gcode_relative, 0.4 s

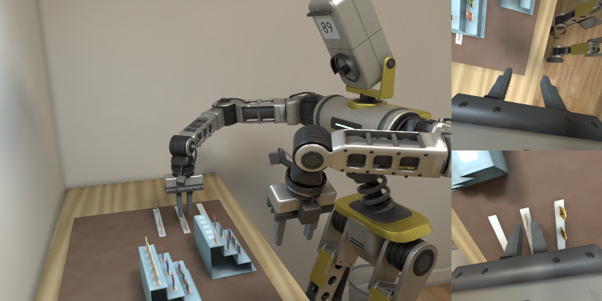R 494 -247 73, 1 0 -100, 98 -18 0, 16. L 444 243 221, -9 -33 -94, -98 18 3, 52. Base. Camera 856 816 605, -41 -86 -29, -90 43 -2

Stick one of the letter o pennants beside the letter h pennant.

T1 G91 G1 X-0.1 Y-1.9 Z-15.7
